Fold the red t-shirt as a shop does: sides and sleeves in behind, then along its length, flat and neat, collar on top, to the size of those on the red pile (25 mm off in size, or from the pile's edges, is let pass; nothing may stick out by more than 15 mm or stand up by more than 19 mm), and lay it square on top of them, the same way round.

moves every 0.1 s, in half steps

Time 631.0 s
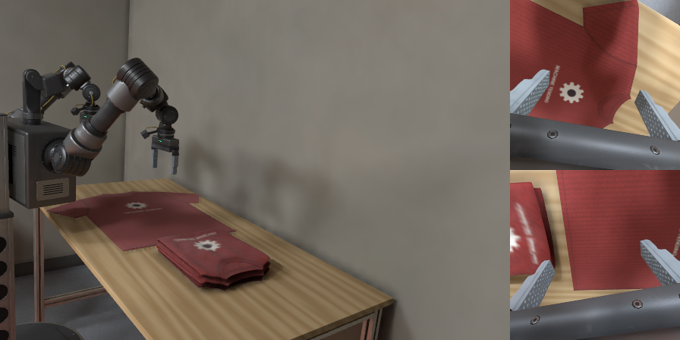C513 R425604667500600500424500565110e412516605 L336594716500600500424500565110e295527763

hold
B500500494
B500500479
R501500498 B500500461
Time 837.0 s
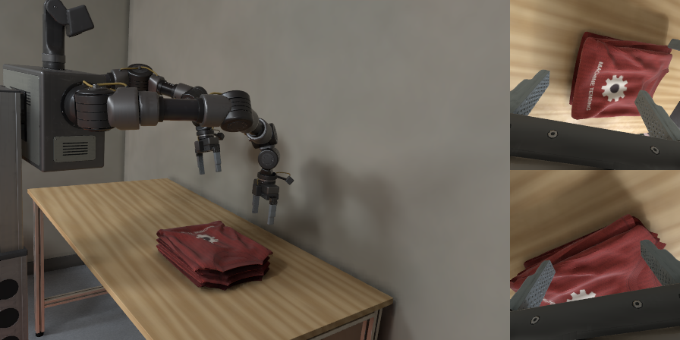C513 R523628623499600500547500412110e492532575 L469602666522595476558468425110e393520687

R518512521501472498500e486522531 L488494501496500500500
R514510516500478500500 L489494499495500502500
R510508510500484500500
R508506506500490500500 L496498500497500501500
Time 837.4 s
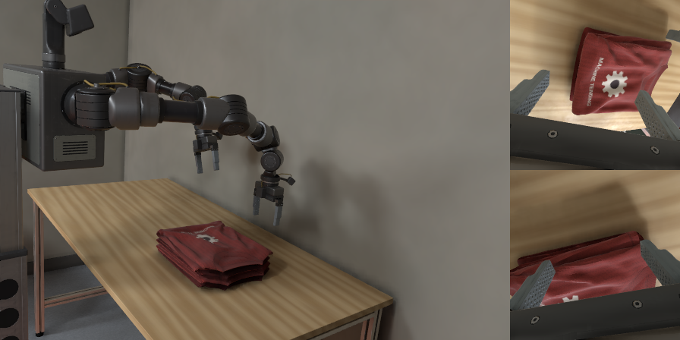C513 R526630626499600500560500420110e489536581 L468601666521594474558467426110e391520689

hold
R502500501501498498500
hold
R498498499
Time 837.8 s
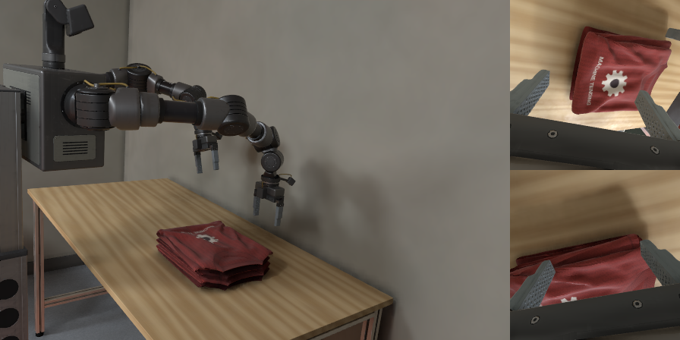C513 R526631626500600500562500421110e489536582 L467600666521594473558466426110e391520690

hold
hold
L500502500
R500508500e498512504 L500510500e498510499
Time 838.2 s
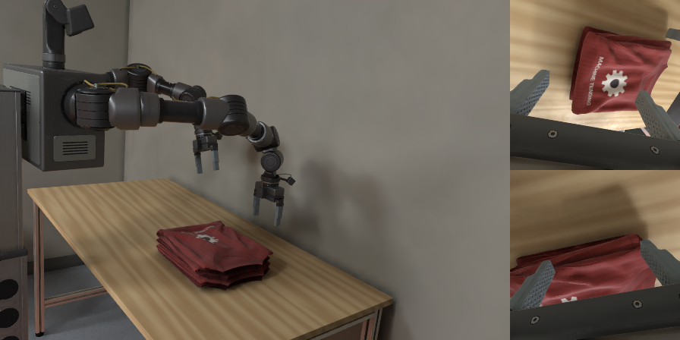C513 R526631626500600500562500421110e489536582 L468601666521594473558466426110e391520689

R500526500e498528504 L498524499e498524499
R500542500e498542504 L500540500e498540499
R500552500e501548503 L502552501e500550500
R500552500e498548504 L500552500e500550500
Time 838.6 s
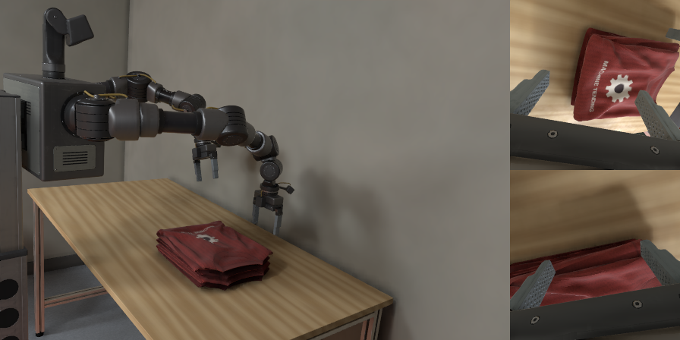C513 R526640626500600500562500421110e489544582 L468610666521594473558466426110e391528689

R500540500e499540502 L498538499e499538502
R500530500e499532502 L498530499e498532499
R498532499e500534500 L500532500e498534499
R498532499e500534500 L500532500e498534499
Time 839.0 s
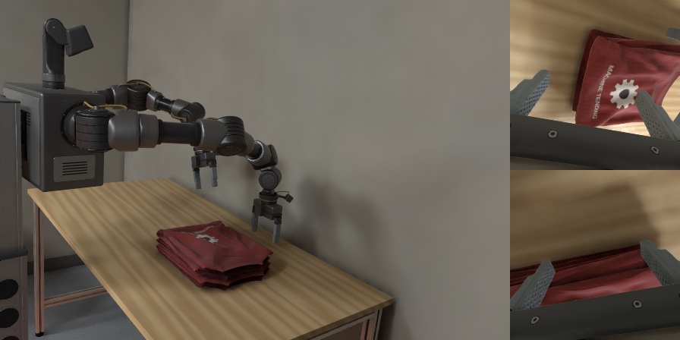C513 R526648626500600500562500421110e489552582 L467618666521594473558466426110e391536690

R500520500e501524498 L500520500e496522500
hold
hold
hold
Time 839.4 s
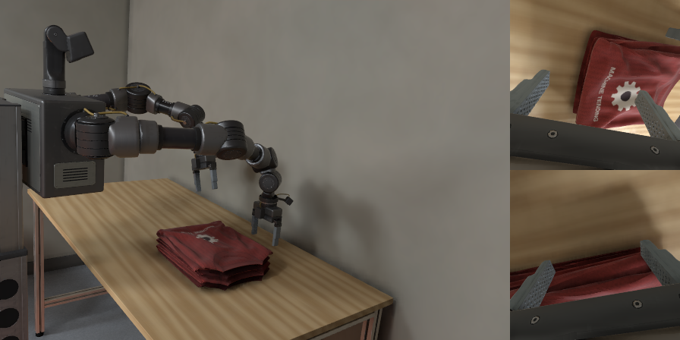C513 R526649626500600500562500421110e489555582 L467619666521594473558466426110e391538690

hold
R500508500
R500516500
R500524500
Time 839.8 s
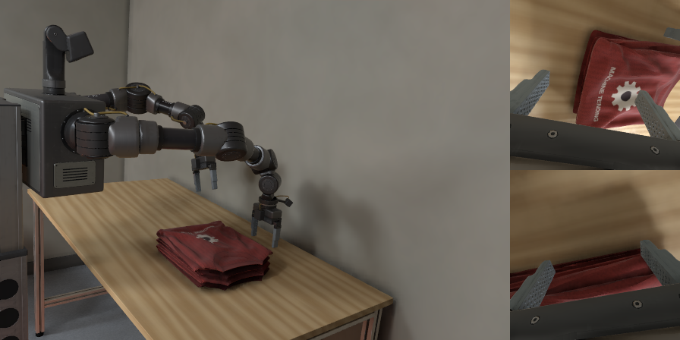C513 R526651626500600500561500421110e489556582 L468619666521594473558466426110e391538689

R498532499
R498538499
R500536500
R497528501
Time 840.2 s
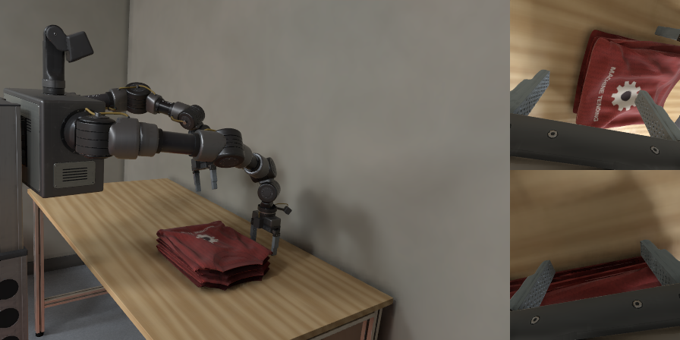C513 R526659626500600500561500421110e488561584 L467619666521594473558466426110e391538689

R499518502e496524507
hold
R498502499500502500500
hold
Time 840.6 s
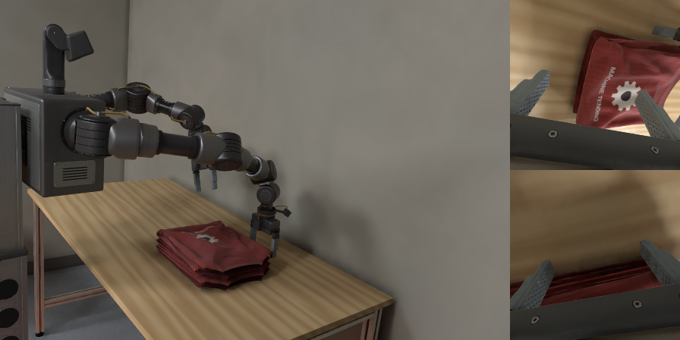C513 R526660626500600500561500421110e487564585 L467619666521594473558466426110e391538689

hold
R500500500
R498500499
R496498495
R494498494500498500500
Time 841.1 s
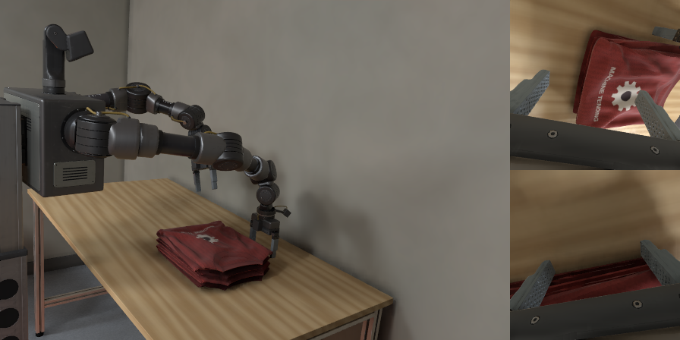C513 R525660626500600500561500421110e488564583 L467619666521594473558466426110e391538689

R493498496
R493496496
R494496494
R496496495
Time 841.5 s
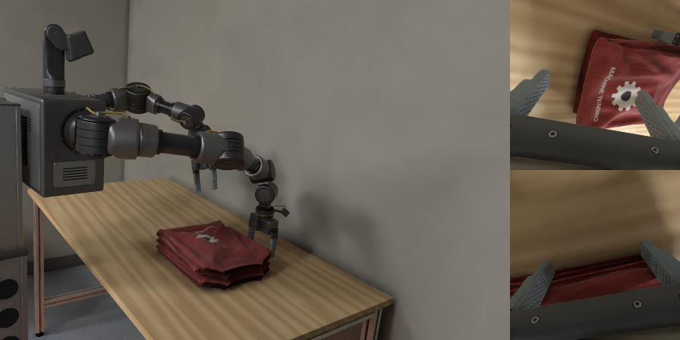C513 R524660625500600500562500421110e489563581 L467619666521594473558466426110e391538689

R496494495
R495492497
R495492497
R495492497
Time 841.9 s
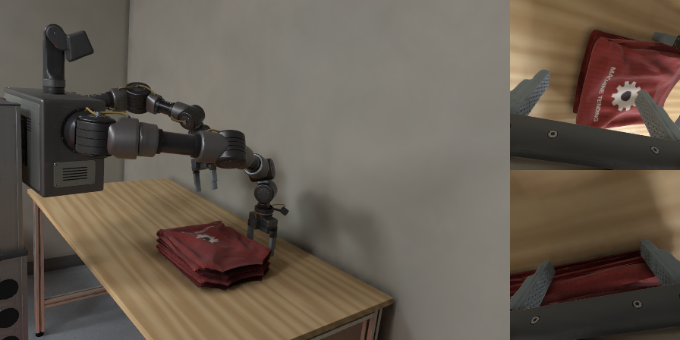C513 R523658624500600500562500421110e490561579 L467619666521594473558466426110e391538689

R495492497
R496492495
R496492495
R495492497
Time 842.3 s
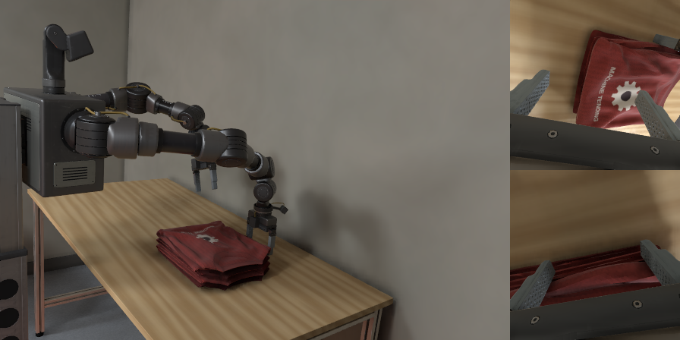C513 R522657623500600500562500421110e491560577 L467619666521594473558466426110e391538689

R496492498
R496492498
R496494495
R496494495
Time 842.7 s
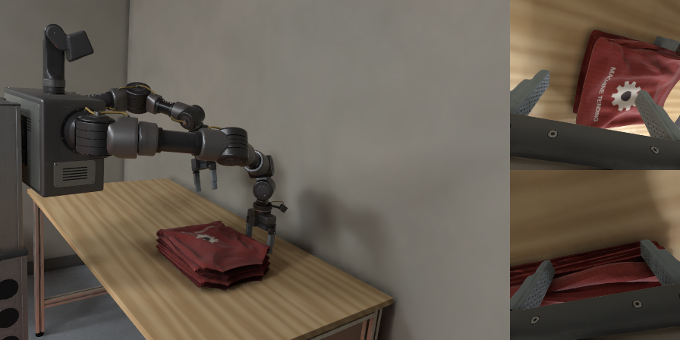C513 R522655623500600500562500421110e492559576 L467619666521594473558466426110e391538689

R495496497
R495496497
R493498496
R494498494
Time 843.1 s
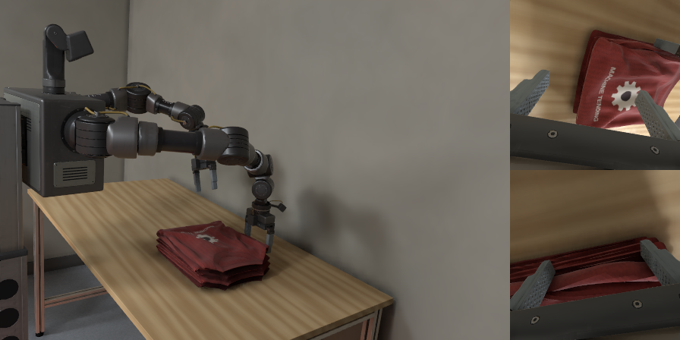C513 R520655622500600500562500421110e492558574 L467619666521594473558466426110e391538689

R494500494
hold
hold
hold
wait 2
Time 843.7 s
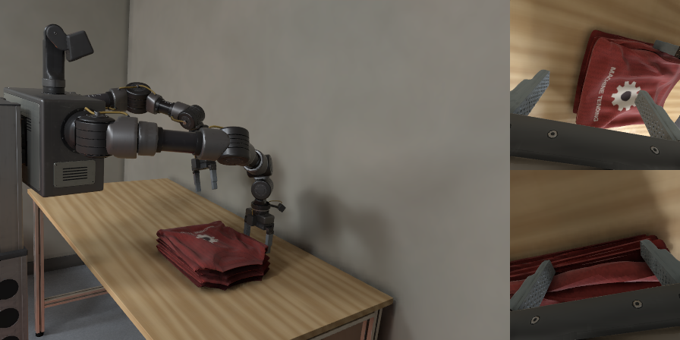C513 R520655621500600500562500421110e493557573 L467619666521594473558466426110e391538689

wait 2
R503500504
R506500506
R512500511
R516496513
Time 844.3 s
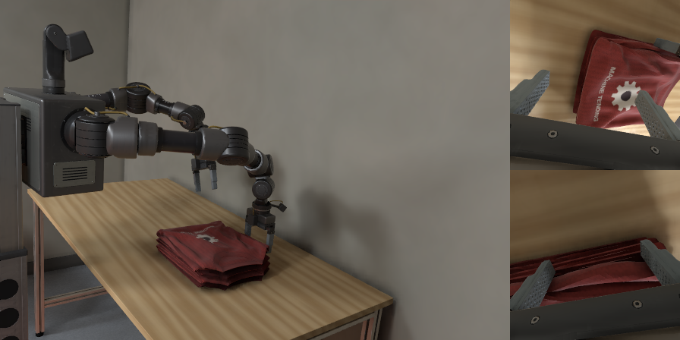C513 R521655623500600500562500421110e492558575 L467619666521594473558466426110e391538689

R518486514
R518474514498500499500
R513466509
R506464506
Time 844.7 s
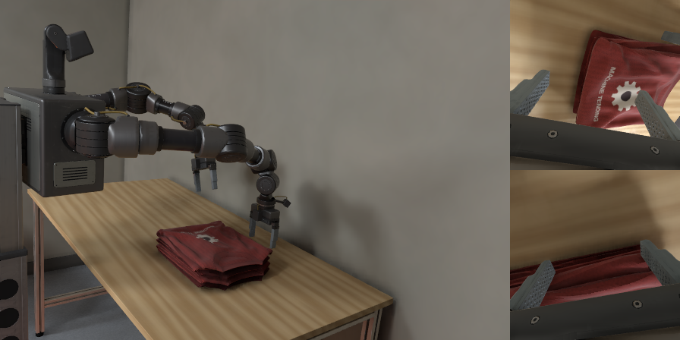C513 R524650625500600499562499421110e490556580 L467619666521594473558466426110e391538689

R502464501
R500466500
R500464500
R498464499
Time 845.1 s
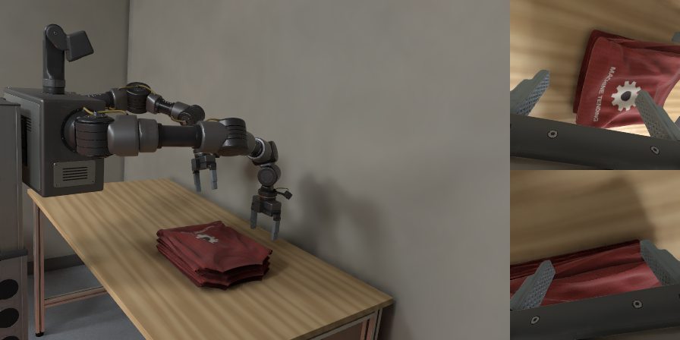C513 R525643626500600499562499421110e490551579 L467619666521594473558466426110e391538689

R496464498
R496462498
R497466496
R498472499
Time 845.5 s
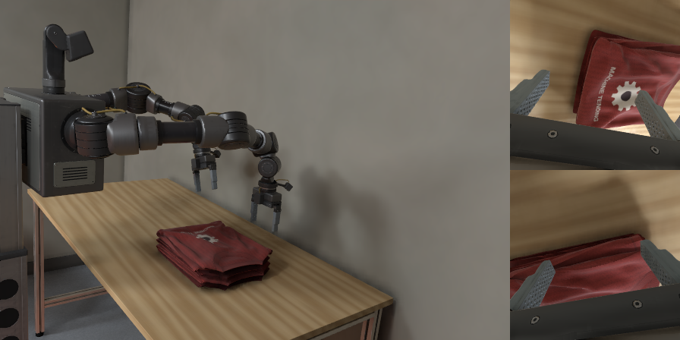C513 R524635625500600499562499421110e491546577 L467619666521594473558466426110e391538689

R498480499
R498486499
R498492499
hold
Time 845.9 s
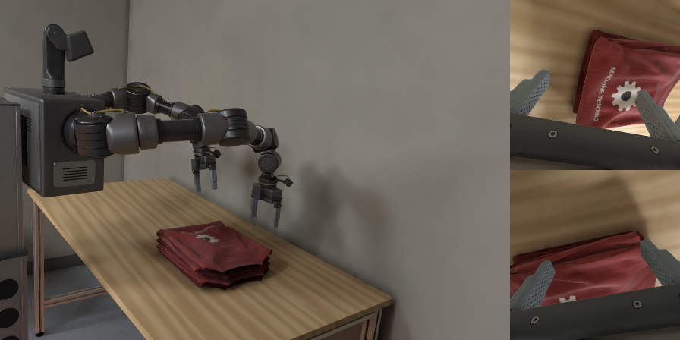C513 R524632625500600499562499421110e491544577 L467619666521594473558466426110e391538689

hold
hold
R500506500
R502512501
R504520502
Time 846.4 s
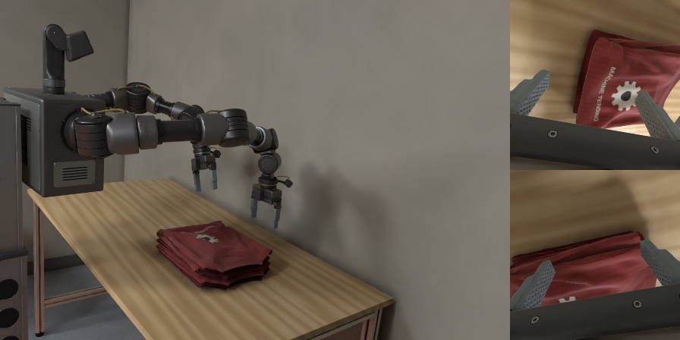C513 R524633625500600499562499421110e491545577 L467619666521594473558466426110e391538689

R504526505502502501500
R504534505
R503542504
R504544502
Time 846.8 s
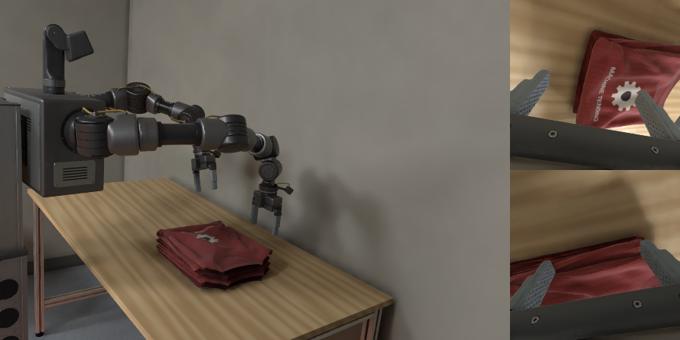C513 R525640626500600500561500421110e490550579 L467619666521594473558466426110e391538689

R504544502
R502542501
R500542500
R499538502
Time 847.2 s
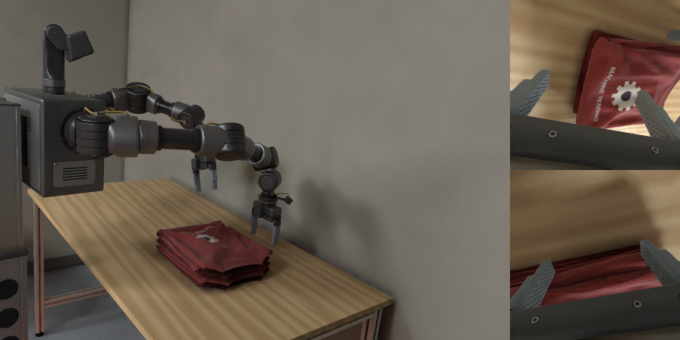C513 R526650626499600500561500421110e489557582 L467619666521594473558466426110e391538689

R501532503
R500522500
R500514500
hold
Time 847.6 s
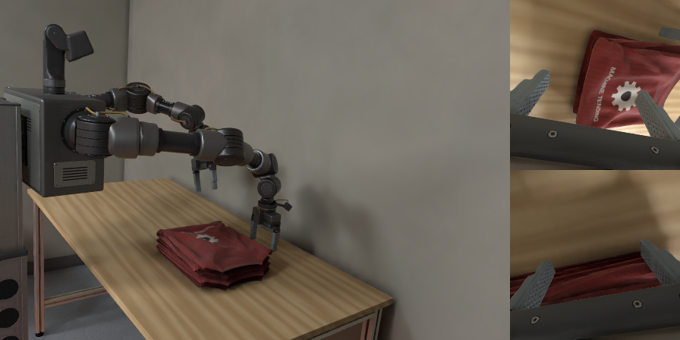C513 R526655626500600500561500421110e489561583 L467619666521594473558466426110e391538689

hold
R500500500
hold
R498500499
R496500495
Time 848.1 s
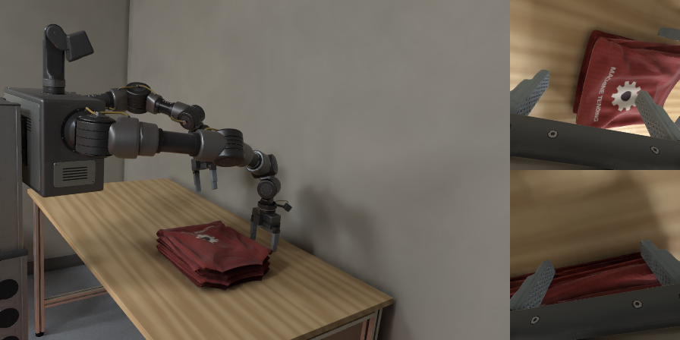C513 R525655626500600500561500421110e488561583 L467619666521594473558466426110e391538689

R494500494
R492500494
R492500494
R490500493500498500500
